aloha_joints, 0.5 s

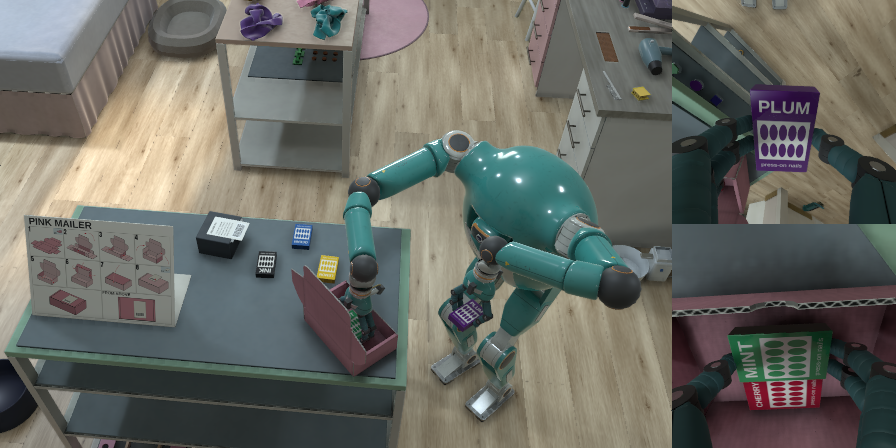R joints 105 35 -66 70 79 -90 -33, 613 -43 879, 12 0 -99, 1 100 0, 86, tips 0 -54 145, 12 49 147, -12 49 147. L joints 146 77 -105 135 103 -71 -7, 388 162 977, 18 -1 -98, -1 100 -1, 51, tips 0 33 145, 12 -35 146, -12 -34 147. Torso joints 409. Base. Camera 1316 801 2467, -41 -55 -73, -80 60 0
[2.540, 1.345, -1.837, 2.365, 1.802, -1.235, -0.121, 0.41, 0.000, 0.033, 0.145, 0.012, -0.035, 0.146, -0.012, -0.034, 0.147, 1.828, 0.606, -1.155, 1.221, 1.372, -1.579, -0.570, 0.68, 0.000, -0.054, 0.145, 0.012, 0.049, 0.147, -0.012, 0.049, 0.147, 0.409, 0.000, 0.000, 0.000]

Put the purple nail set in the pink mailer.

[2.540, 1.345, -1.837, 2.365, 1.802, -1.235, -0.121, 0.29, 0.000, 0.024, 0.143, 0.012, -0.029, 0.146, -0.012, -0.025, 0.145, 1.818, 0.605, -1.157, 1.224, 1.364, -1.570, -0.569, 0.68, 0.000, -0.055, 0.145, 0.012, 0.050, 0.147, -0.012, 0.050, 0.146, 0.409, 0.000, 0.000, 0.000]
